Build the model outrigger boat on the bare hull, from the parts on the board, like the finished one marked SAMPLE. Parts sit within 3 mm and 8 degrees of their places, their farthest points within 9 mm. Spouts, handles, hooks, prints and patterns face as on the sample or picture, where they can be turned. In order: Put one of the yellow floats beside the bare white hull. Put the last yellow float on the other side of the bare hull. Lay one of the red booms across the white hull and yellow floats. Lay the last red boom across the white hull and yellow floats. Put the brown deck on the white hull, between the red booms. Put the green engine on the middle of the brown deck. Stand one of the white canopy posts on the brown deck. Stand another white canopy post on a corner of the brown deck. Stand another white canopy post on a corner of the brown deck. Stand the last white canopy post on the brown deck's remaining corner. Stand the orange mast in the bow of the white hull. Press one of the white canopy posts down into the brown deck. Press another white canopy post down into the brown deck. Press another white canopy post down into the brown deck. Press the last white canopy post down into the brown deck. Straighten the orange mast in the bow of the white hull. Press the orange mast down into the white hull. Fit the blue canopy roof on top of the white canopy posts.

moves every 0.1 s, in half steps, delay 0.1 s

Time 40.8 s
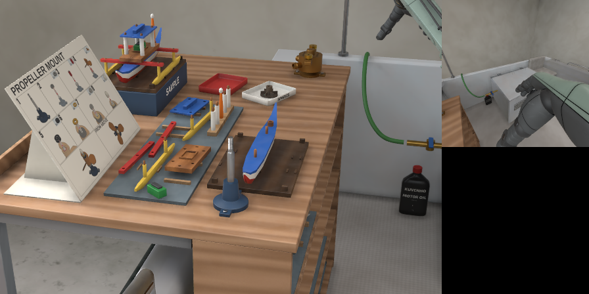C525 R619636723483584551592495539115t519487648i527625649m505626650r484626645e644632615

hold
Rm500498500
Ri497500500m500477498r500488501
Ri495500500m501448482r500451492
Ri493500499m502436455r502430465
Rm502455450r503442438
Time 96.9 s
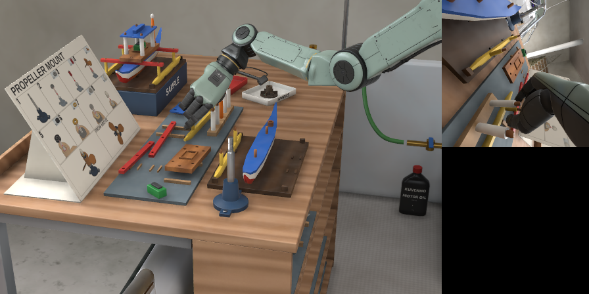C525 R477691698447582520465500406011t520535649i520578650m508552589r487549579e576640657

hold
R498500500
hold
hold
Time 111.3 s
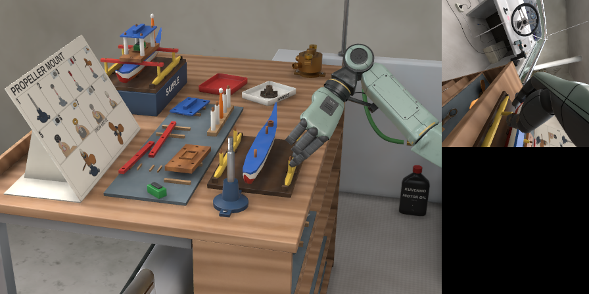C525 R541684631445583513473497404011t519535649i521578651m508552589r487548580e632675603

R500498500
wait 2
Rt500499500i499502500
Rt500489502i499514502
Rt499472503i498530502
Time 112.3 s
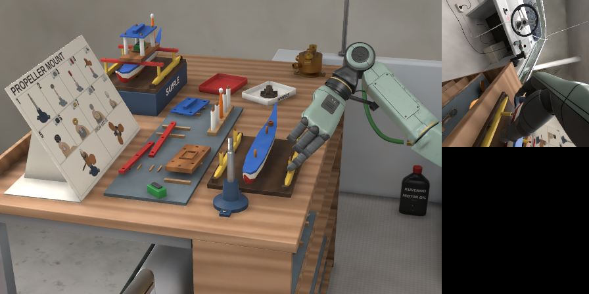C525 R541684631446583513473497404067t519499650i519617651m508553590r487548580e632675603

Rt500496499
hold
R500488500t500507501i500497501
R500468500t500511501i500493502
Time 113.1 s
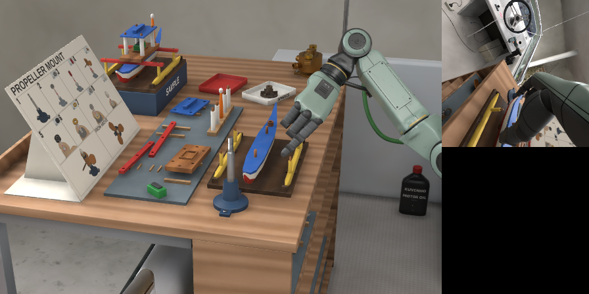C525 R537675634449585513465494406060t520503649i520613651m508553590r487548580e626674608

R439500542484530489500t500509494i500491499
R439504542484530491500t501511487i500491495
R441506542484530491500t501509484i500490489
R441506543484530491500t501506488i501491485
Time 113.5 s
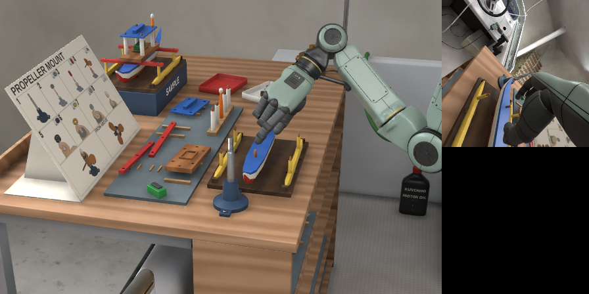C525 R523676643459591512445486418039t520518640i520599647m508553590r487548580e616673617

R439506544484530491500t501506492i502491486
R437506544484530491500t501507496i502491491
R439506544484530491500i500500502
R439506542484530491500t500498499i500502499
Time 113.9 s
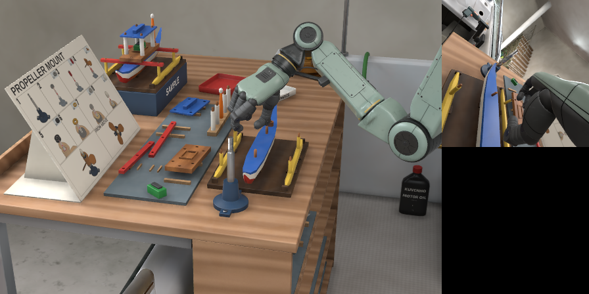C525 R510677653469595508427482434024t522526629i522587631m508553590r487548580e606669624

R439506544484530491500t500499500i500499498
R439506544484530491500t501500500i501498497
R439506544484530491500t501503500i501497499
R439506544486530490500i500497499m500500499r500500499
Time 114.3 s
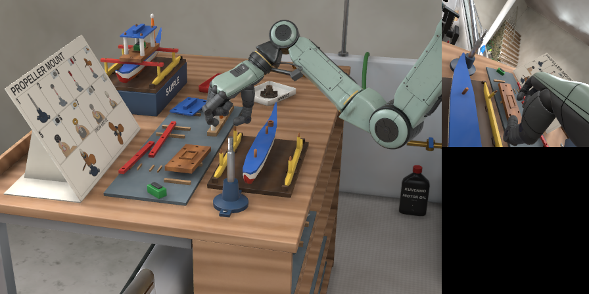C525 R497678662479598501413481455025t522526629i522587630m508553590r487548580e596664631

R441508543486530492500t500501500i500499500m499500500r500501500
R441508543484530493500t500501500i500498500m500500499r500500499
R441508545484530491500t500504499i501496499m500500497r500500497
R439506546484530491500t499500500i500499500m501500500r500500501
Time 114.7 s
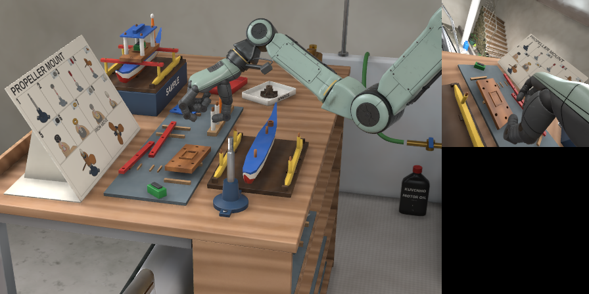C525 R484680671485599492404484478021t522528628i523585630m508553589r487549579e586658638

R439508546484530491500i500501501
R441508545486530490500t500498501m500500502r500500502
R441508545486530490500
R439508546486530490500
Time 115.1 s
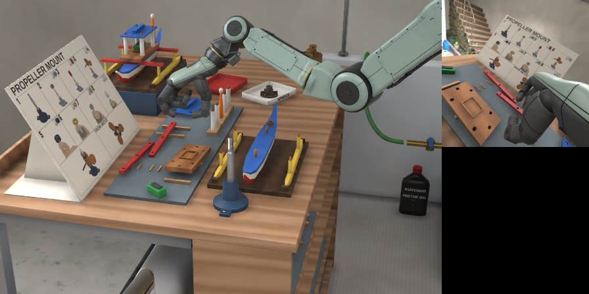C525 R471681681491598482400491502021t522528629i523584631m508552589r487549580e575647645

R445514541486528492500
R455524531489524494500
R466532523493518495500
R480534512497510496500
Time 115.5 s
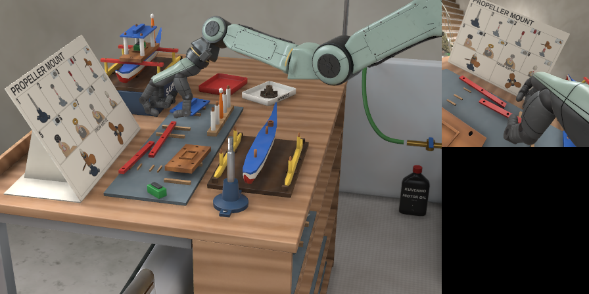C525 R460685689493596473402499521022t522528629i523585631m508553589r487549580e565633652

R492534501
R500526498
R502514498
R500506500500502502500
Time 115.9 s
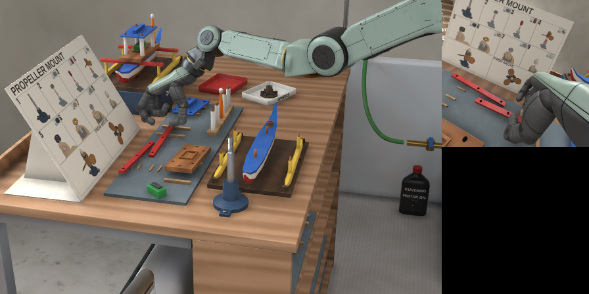C525 R458691689494596472403501524022t522528629i523585631m508553589r487549580e562629653

hold
hold
hold
hold
R501512496t500504500i500496500
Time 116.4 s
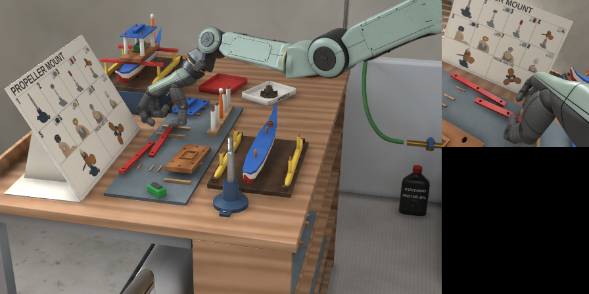C525 R458691689493596472403500525022t522528629i523585631m508553589r487549580e562629653

R501524492t500505500i500495500
R500530490i501495500
R498530490t500503500i501496500
R499526492
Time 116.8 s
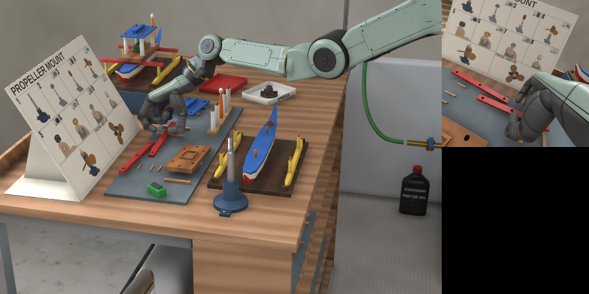C525 R458696688493596472403500525014t522532629i523579631m508553589r487549580e562630652

R499518494t500502500i500498500
R499510496t500499500
R500506498t500500499i500497499m500500499r500500499
Ri499500500m500500501r500499500
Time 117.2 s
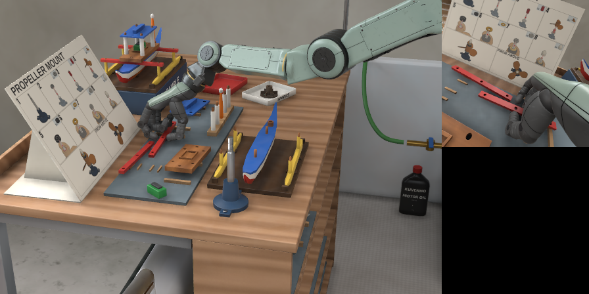C525 R457700687493596472403500525012t522534629i524577631m508553589r487549580e562630652

Rt500501499i500499499m500500501r500499500
Rt500502500i500501500r500500501
hold
Ri500499501
Rt500504500i501496500
R500498500t500504500i501495500
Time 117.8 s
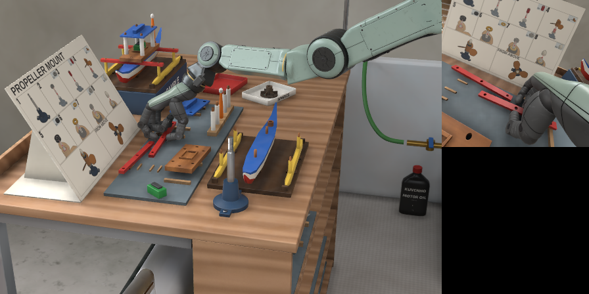C525 R457700687493596472403500525009t522536628i524576631m508552590r487548580e561629652

Rt500504500i501495500
Ri500495500
Ri500495500
R500502498t500497500i500499500r500500499
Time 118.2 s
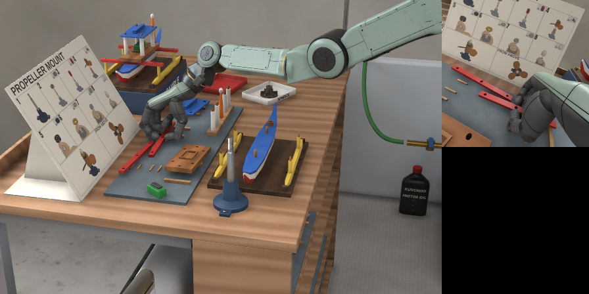C525 R457700687493596472403500525002t522540629i524570631m508552590r487548580e561630652

Rt500502498i500497498m500500498r500500498
Rt501507496i501493496m500499496r500500496
Rt501510495i502490494
Rt501509496i502491495m500500496r500500496
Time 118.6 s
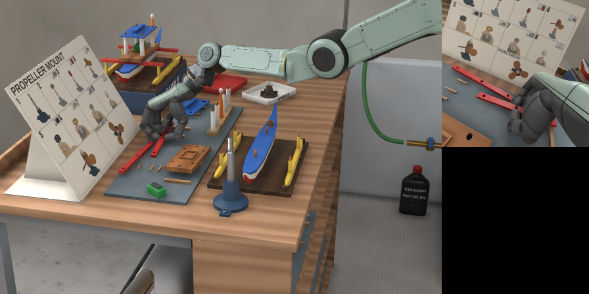C525 R457700686493596472403500525001t522540627i525568630m508552587r487548577e561630652

Rt501511496i502489495m500500496r500500497
Rm500500496r500500497
R500498500m500500496r500500497
R500490500m500500496r500501497e500490500
